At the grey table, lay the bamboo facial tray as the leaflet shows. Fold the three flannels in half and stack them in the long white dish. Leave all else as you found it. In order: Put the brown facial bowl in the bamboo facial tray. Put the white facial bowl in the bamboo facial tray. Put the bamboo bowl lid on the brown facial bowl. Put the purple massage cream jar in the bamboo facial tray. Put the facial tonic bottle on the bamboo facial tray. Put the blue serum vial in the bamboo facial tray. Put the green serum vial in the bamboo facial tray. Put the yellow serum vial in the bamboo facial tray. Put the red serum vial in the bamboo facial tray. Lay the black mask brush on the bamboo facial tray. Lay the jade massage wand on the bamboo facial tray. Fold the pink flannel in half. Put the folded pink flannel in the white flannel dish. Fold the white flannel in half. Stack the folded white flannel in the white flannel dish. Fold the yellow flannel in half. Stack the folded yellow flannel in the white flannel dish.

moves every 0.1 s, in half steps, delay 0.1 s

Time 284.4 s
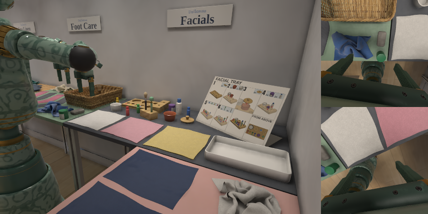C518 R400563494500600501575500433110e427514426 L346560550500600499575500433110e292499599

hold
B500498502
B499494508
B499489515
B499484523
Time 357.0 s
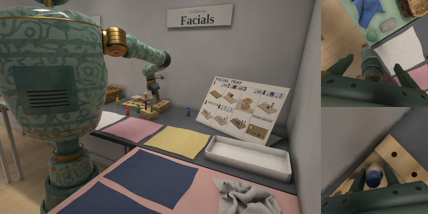C518 R489598598525596515551500414046e501521525 L356560522501600499596500527110e286499503

R500454498
R504436498
R505424493
R512422486500498500500
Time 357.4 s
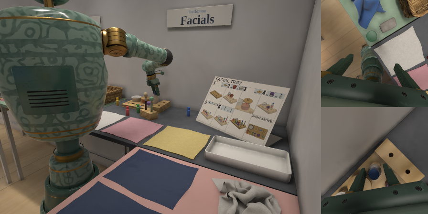C518 R490585597525596516551501414046e505515523 L356560522501600499596500527110e286499503

R523428477498494500500
R536444465494486503500
R545462456493476505500
R554480449493470507500
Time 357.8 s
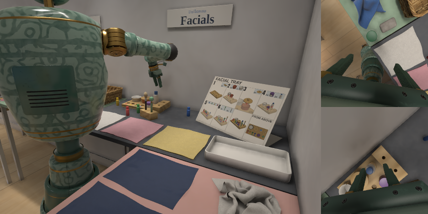C518 R496571591522596516558500418046e513508514 L356560522501600499596500527110e286499503

R558492447493468507500
R558500445493470505500
R558506443493472505500
R558512445493474505500
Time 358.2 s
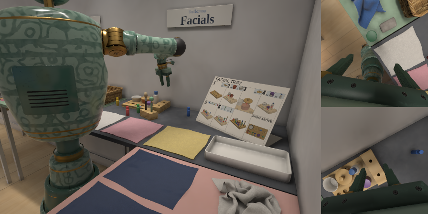C518 R509570580515598515575499434046e520501501 L356560522501600499596500527110e286499503

R558516445495476505497
R558520445495476505500
R558520445495478505500
R558524447495480505500
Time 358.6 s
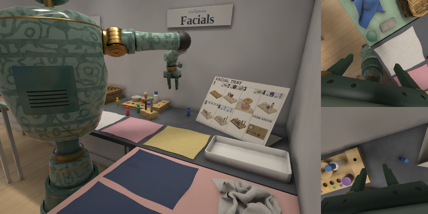C518 R522575568509599513587499450043e523495491 L356560522501600499596500527110e286499503

R556528447496480502500
R554534447496482502500
R550536450496484502500
R551544454496490502500
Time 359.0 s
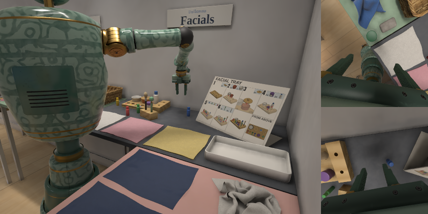C518 R534582556505599511593500463043e524492486 L356560522501600500596500527110e286499503

R545550458498494500500
R533548470500498500500
R520542482
R509530491
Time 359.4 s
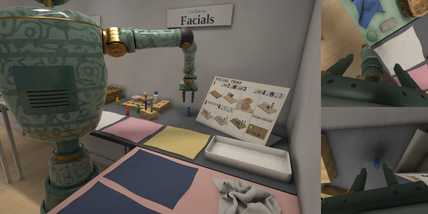C518 R543591549503599510594500467043e524494487 L356560522501600500596500527110e286499503

R502518498
R500508498
hold
hold
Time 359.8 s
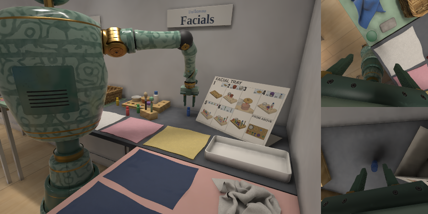C518 R544596548503599510594500467043e524495488 L356560522501600500596500527110e286499503

hold
R498502500
R498508500
R498514498
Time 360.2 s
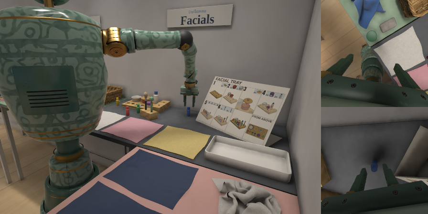C518 R544597548503599510594500467043e524496489 L356560522501600500596500527110e286499503

R498522498
R498530500
R498536500
R500534500
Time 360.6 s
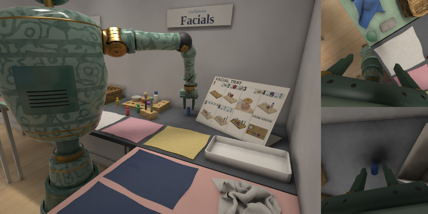C518 R543604548503599510594500467043e523499492 L356560522501600500596500527110e286499503

R500526498
R500516498
R500508500
hold
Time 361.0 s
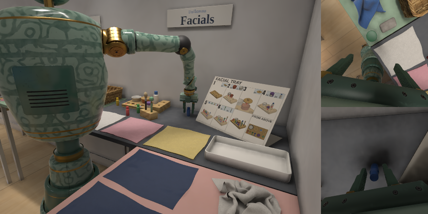C518 R543608548503599510594500467043e523502494 L356560522501600500596500527110e286499503

hold
R500500498500500500497
hold
R500498500500500500497
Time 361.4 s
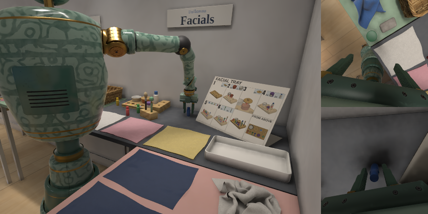C518 R543609548503599510594500467040e523502494 L356560522501600500596500527110e286499503

R500498500
R500498500500500498497
hold
R500500498500500500497
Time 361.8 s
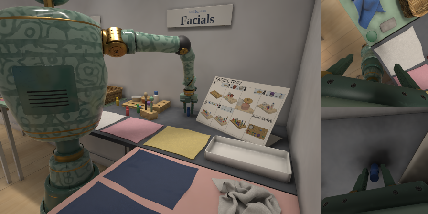C518 R543608548504599510594499467034e523502494 L356560522501600500596500527110e286499503

hold
R500500500500500500497
hold
R500498500500500500497
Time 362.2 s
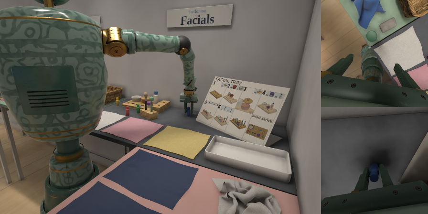C518 R543609548504599510594500467028e523502494 L356560522501600500596500527110e286499503

hold
R500498498500500500497
hold
R500500500500500500497
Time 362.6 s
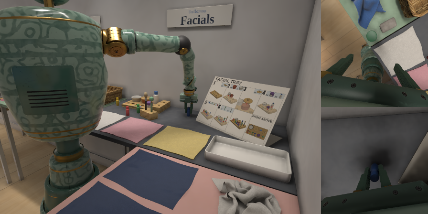C518 R543608548504599510594500467022e523502494 L356560522501600500596500527110e286499503

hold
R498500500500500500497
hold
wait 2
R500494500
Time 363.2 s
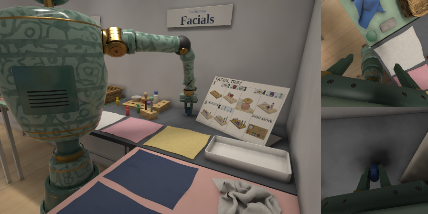C518 R543608548504599510594499467022e523502494 L356560522501600500596500527110e286499503

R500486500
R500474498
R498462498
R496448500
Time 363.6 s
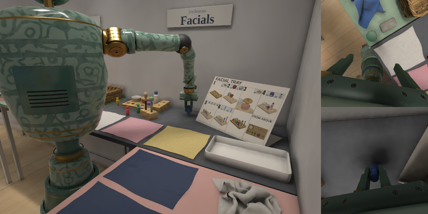C518 R543603548504599510594499467022e523498492 L356560522501600499596500527110e286499503

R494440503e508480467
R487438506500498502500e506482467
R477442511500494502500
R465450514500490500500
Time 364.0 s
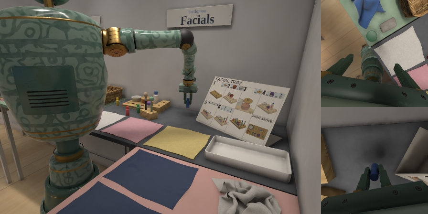C518 R540590549503599510595500469022e525493485 L356560522500600499596500527110e286499503

R456458521500488500500
R450466524500486500500
R447474526500484500500
R443480527498484502500
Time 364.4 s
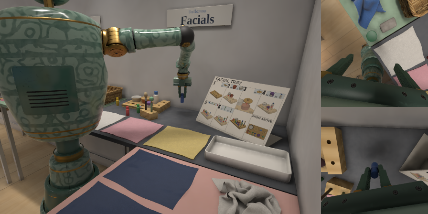C518 R530582554503599511598499479022e525492484 L356560522500600500596500527110e286499503

R441484527498486502500
R441486527500486500500
R441490529500486500500
R441492529500486500500
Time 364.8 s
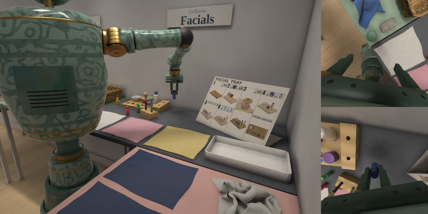C518 R516579561502599510599500490022e524494488 L356560522501600500596500527110e286499503

R441494527500488502500
R441494527500488502500
R441494529500486500500
R441498527500486500500
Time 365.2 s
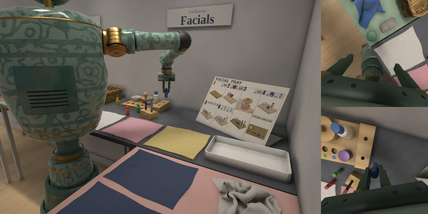C518 R503577567500599510600500500022e522498495 L356560522501600500596500527110e286499503

R441498527500488500500
R441500527502488500500
R441500529502488500500
R441502529500486502500
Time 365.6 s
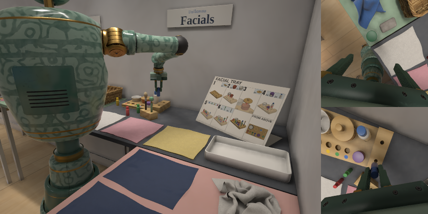C518 R490577573499599511600500509022e520503503 L356560522500600500596500527110e286499503

R439504529500486502500
R441508527500486500500
R443512527500488500500e475520541
R445516527500488500500e473518542
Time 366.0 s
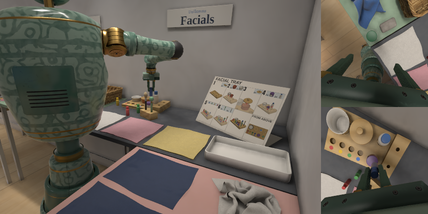C518 R477579579498599510598500520022e514509512 L356560522500600500596500527110e286499503

R445520527502486500500
R452530522502490500500
R460542519
R471552513500498500500
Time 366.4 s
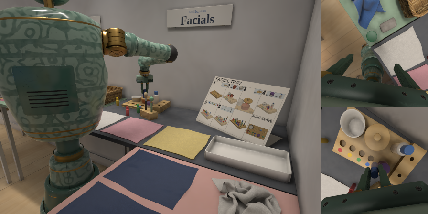C518 R467585584497599510596500527022e509513518 L356560522501600500596500527110e286499503

R485556506
R494552501
R498542500
R500526500
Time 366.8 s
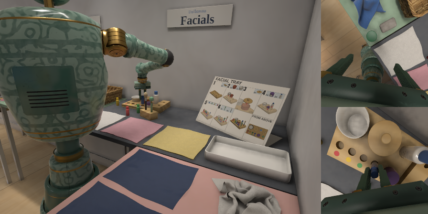C518 R463598586497599510596500527022e504520522 L356560522501600500596500527110e286499503

R502514500
hold
R500500498
hold
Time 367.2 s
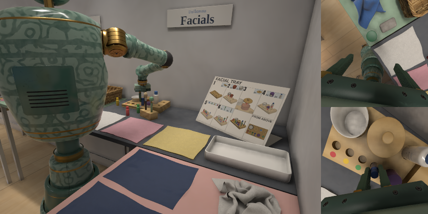C518 R464600586497599510596500527022e504521523 L356560522501600500596500527110e286499503

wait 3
R498498500
hold
R500500500
R500504500
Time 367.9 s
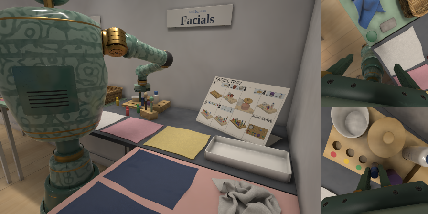C518 R463600586497599510596500527022e503521523 L356560522501600500596500527110e286499503

R500508500
R500508500
R500504500
R500502498
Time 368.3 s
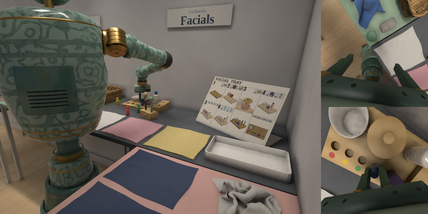C518 R463602586497599510596500527022e503521523 L356560522501600500596500527110e286499503

R500502498
R500502500
R500502500
R500504500
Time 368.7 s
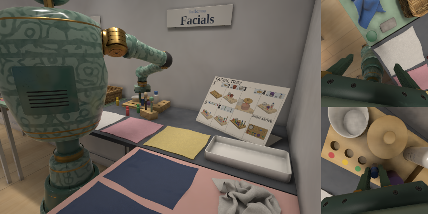C518 R463602586497599510596500527022e503522523 L356560522501600500596500527110e286499503

R500500500
hold
hold
R500500498500500500497
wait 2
R500500500500500500509
hold
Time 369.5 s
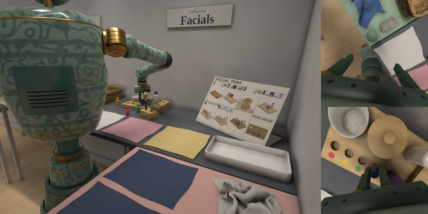C518 R463602586497599510596500527022e503522523 L356560522501600500596500527110e286499503

hold
hold
hold
hold
R502490498
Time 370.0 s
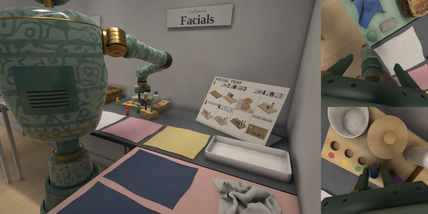C518 R463602586497599510596500527031e503522523 L356560522501600500596500527110e286499503

R502482498
R500468498
R498454496
R496442482
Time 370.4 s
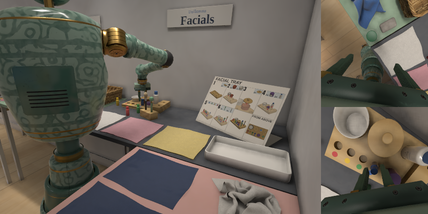C518 R463595586497599511596500527031e505519522 L356560522501600499596500527110e286499503

R494440464496502500506
R489460445494502499500
R485486427494502499508
R484508419494502499500
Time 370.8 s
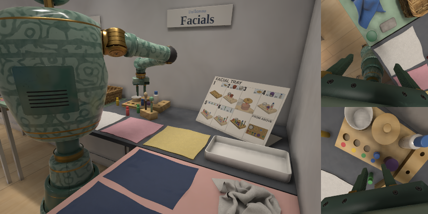C518 R461587574498600508597500526040e510514517 L356560522501600499596500527110e286499503

R485522423494502499500
R489532441
R494534463
R495528478498500500500
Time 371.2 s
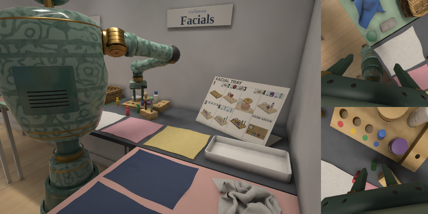C518 R459593561499600506597500525040e512514513 L356560522501600499596500527110e286499503

R497518492
R500508498
hold
hold
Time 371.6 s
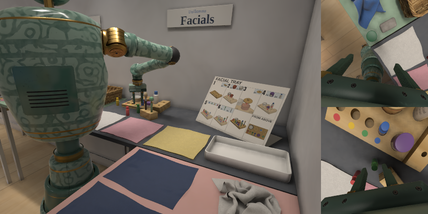C518 R459595560499600505597500525040e512515514 L356560522501600500596500527110e286499503

hold
R500504500
R500508500
R500516498
R498524498
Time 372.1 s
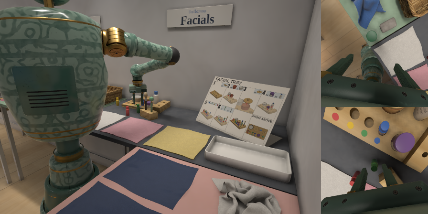C518 R459598560499600505597500525040e512516514 L356560522501600500596500527110e286499503

R498532500
R500538500
R500536498
R500528500
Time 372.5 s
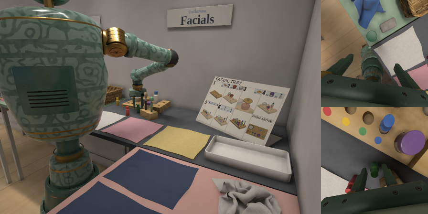C518 R458606560499600505597500525040e510519515 L356560522501600500596500527110e286499503

R500518500
R500508500
R500504498
hold
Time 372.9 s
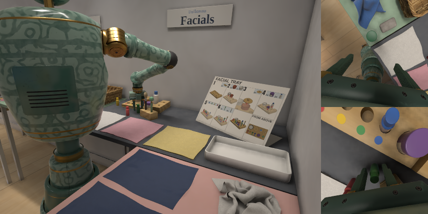C518 R458608560499600505597500525040e509521515 L356560522501600500596500527110e286499503

hold
R500498500500500500487
hold
hold
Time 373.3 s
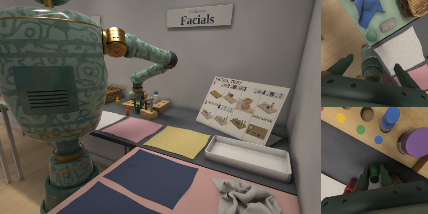C518 R458608560499600505597500525027e509521515 L356560522501600500596500527110e286499503

hold
R500500500500500500489
hold
hold
hold
R500500498500500500494
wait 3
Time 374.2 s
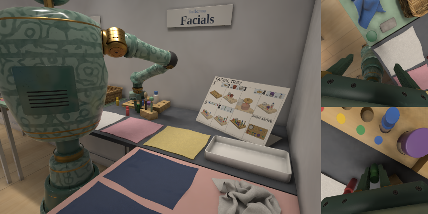C518 R458608561499600505597500525021e509521515 L356560522501600500596500527110e286499503

R500496498
R500492498
R500484500
R500478500
R500472500
